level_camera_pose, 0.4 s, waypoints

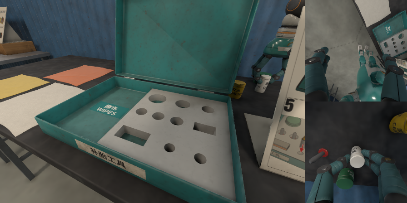R 438 188 470, -1 100 1, -97 -1 24, 23, tips 0 -20 145, 12 20 146, -12 20 146. L -390 -244 100, 0 100 0, 85 0 52, 126, tips 0 75 145, 12 -74 147, -12 -74 147. Base. Head -31 32. Camera 240, 0 52 85, 100 0 0
R610547367499600501403499524023t500500500i500500500m500500500 L403439275500600500585500552126t500500500i500500500m500500500 B500500500 E500500

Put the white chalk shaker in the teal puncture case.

R610534367499600501403499524008t500514495i500489497m500489496 E501500
